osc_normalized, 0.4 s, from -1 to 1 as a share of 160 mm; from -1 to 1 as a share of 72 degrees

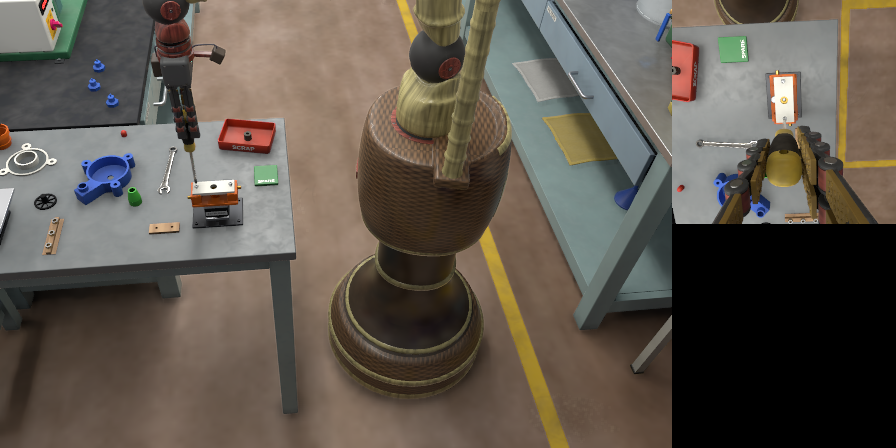R 549 280 1129, 1 0 -100, -22 98 0, 31. Base. Camera 140 1290 1974, 6 -67 -74, -99 -11 2

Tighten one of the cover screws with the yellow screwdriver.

[0.021, -0.022, -0.001, -0.009, -0.002, 0.709, 1.00, 0.000, 0.000, 0.000]
